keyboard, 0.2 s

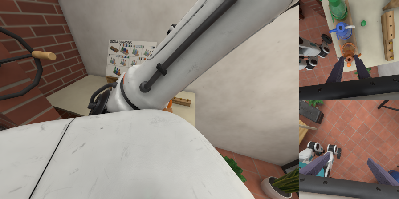R 257 235 -395, 0 100 0, 19 0 -98, 128. L 96 299 403, 0 100 0, 40 0 92, 36. Base. Head 79 38. Camera 533, 0 62 78, 100 0 0

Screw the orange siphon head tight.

L> r1 q24
